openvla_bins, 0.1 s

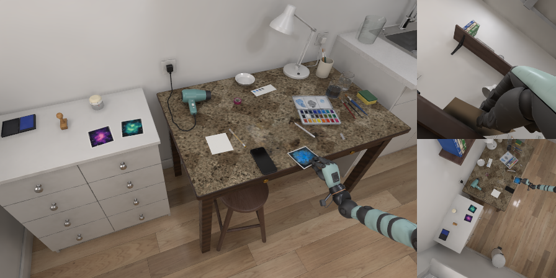R 469 105 1182, -38 -42 82, -11 -86 -50, 0, tips 15 39 126, 21 50 125, 5 52 126, -11 40 63, -27 38 57. Base. Camera 1711, 2 -68 -73

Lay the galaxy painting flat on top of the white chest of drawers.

127 116 120 128 128 128 0 128 128 128 128 128 128 128 128 128 128 128 128 128 128 128 128 128 128
